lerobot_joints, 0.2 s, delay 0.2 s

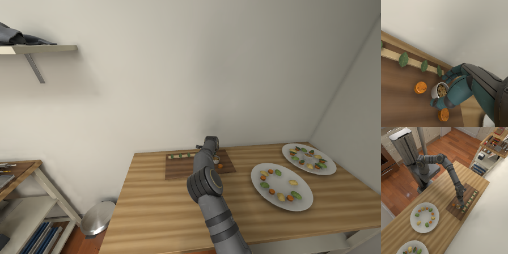R joints -27 60 -51 67 37 36 13, 671 -50 66, 0 0 -100, 87 -50 0, 52, tips 13 7 104, 17 71 105, 3 71 105. Torso joints 534. Base. Camera 30 151 688, 85 -8 -52, -9 -100 0
{"j1.pos": -27.0, "j2.pos": 60.2, "j3.pos": -51.5, "j4.pos": 67.1, "j5.pos": 37.3, "j6.pos": 36.0, "j7.pos": 13.0, "grip.pos": 64, "thumb_x.pos": 12.7, "thumb_y.pos": 7.2, "thumb_z.pos": 104.5, "index_x.pos": 17.5, "index_y.pos": 71.5, "index_z.pos": 105.0, "middle_x.pos": 3.3, "middle_y.pos": 71.2, "middle_z.pos": 105.0, "t1.pos": 533.6, "forward.pos": 0.0, "left.pos": 0.0, "turn_left.pos": 0.0}

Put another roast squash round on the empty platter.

{"j1.pos": -28.7, "j2.pos": 64.1, "j3.pos": -52.0, "j4.pos": 62.7, "j5.pos": 36.5, "j6.pos": 37.2, "j7.pos": 18.0, "grip.pos": 64, "thumb_x.pos": 12.8, "thumb_y.pos": 7.0, "thumb_z.pos": 104.8, "index_x.pos": 17.5, "index_y.pos": 71.7, "index_z.pos": 105.0, "middle_x.pos": 3.3, "middle_y.pos": 70.9, "middle_z.pos": 104.9, "t1.pos": 533.6, "forward.pos": 0.1, "left.pos": 0.1, "turn_left.pos": 0.0}
